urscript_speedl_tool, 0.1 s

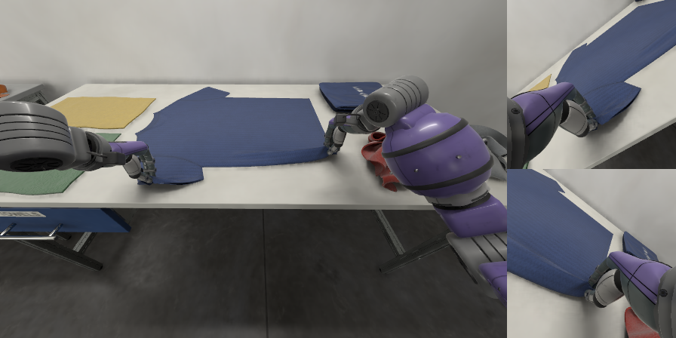R 232 327 398, 0 100 0, 0 0 100, 3, tips 17 41 123, 20 59 125, 4 59 124, -12 55 122. L -263 321 280, 0 100 0, 0 0 -100, 0, tips 15 -44 122, 18 -59 125, 4 -56 124, -12 -51 122. Base. Head 0 46. Camera 1158, 0 72 70, 100 0 0

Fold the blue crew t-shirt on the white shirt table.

speedl(in_tool([0.000, 0.000, 0.000, 0.00, 0.00, 0.00]), a=5) # right
rq_move(255) # right
set_thumb([0.000, 0.000, 0.000]) # right
set_index([0.000, 0.000, 0.000]) # right
set_middle([0.000, 0.000, 0.000]) # right
set_ring([0.000, 0.000, 0.000]) # right
speedl(in_tool([0.000, 0.000, 0.000, 0.00, 0.00, 0.00]), a=5) # left
rq_move(255) # left
set_thumb([0.000, 0.000, 0.000]) # left
set_index([0.000, 0.000, 0.000]) # left
set_middle([0.000, 0.000, 0.000]) # left
set_ring([0.000, 0.000, 0.000]) # left
set_base([-0.048, 0.000, 0.00])
set_head([0.00, 0.00])
